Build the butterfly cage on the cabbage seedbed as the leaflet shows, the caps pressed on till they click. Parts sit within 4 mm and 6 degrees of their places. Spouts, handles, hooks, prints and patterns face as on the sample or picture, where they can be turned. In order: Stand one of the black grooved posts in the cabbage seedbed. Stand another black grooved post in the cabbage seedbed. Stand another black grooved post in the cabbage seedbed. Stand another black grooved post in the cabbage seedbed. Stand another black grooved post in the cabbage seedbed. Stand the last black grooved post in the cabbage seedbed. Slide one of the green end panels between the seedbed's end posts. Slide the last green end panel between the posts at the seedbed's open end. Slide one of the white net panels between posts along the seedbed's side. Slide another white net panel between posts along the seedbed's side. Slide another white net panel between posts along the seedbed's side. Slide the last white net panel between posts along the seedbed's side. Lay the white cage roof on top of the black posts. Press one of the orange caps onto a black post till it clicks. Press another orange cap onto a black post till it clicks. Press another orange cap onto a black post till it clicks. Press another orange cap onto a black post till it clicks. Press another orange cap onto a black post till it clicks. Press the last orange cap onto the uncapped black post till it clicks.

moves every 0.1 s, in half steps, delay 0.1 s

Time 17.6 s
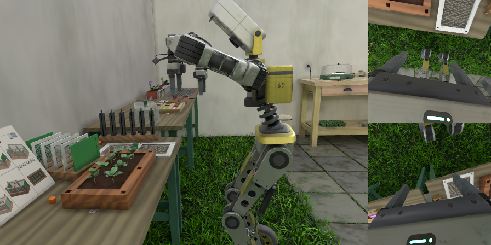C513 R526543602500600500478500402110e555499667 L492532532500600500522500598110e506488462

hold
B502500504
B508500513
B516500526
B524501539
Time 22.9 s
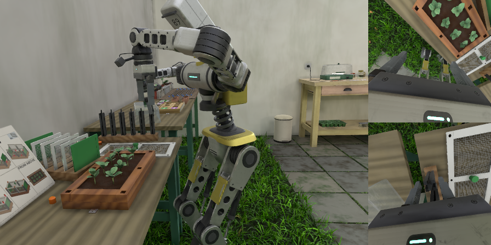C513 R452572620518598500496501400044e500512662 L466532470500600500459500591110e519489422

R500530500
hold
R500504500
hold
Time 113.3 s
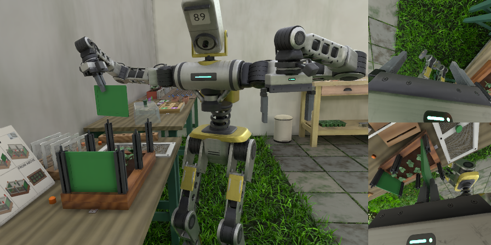C513 R415526532537592486536500593004e418511598 L570542419500600500400500499110e631507451

R568516499500462497500
R538518500500480497500
R517514498500492497500
R507508499500496500500
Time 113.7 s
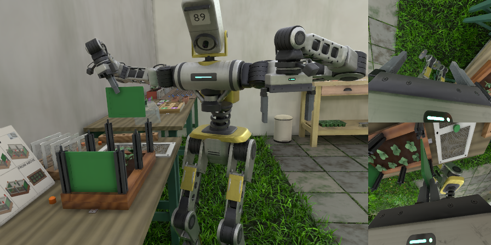C513 R427528532540592495513500599004e419510598 L570542419500600500400500500110e631507451

hold
hold
hold
R496506501500500497500
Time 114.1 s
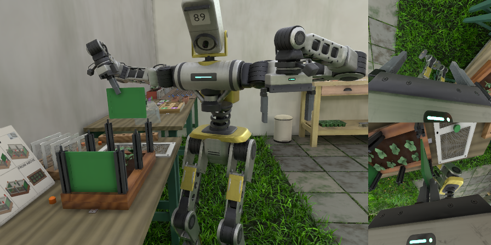C513 R428529532540592496512500599004e419510598 L570542419500600500400500500110e631507451

R493514501
R494520500500500497500
R497524500
R500522500
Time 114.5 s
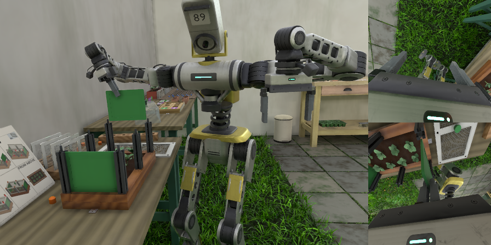C513 R427532532541591496512499599004e419510599 L570542419500600500400500500110e631507451

R500518500
R500518500
R500518500
hold
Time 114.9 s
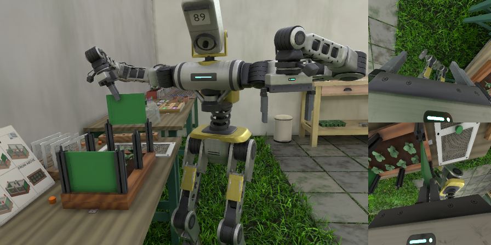C513 R427537532542591496512499599004e421510601 L570542419500600500400500500110e631507451

hold
R500500500
hold
R500502500
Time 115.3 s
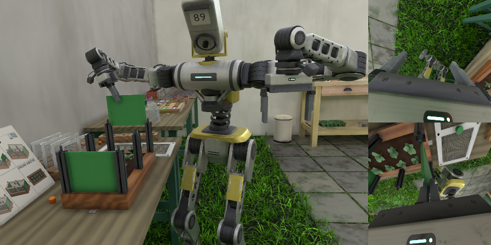C513 R427538532541591496512500599004e421510601 L570542419500600500400500500110e631507451

R500512500
R500526500
R501540501
R501550501
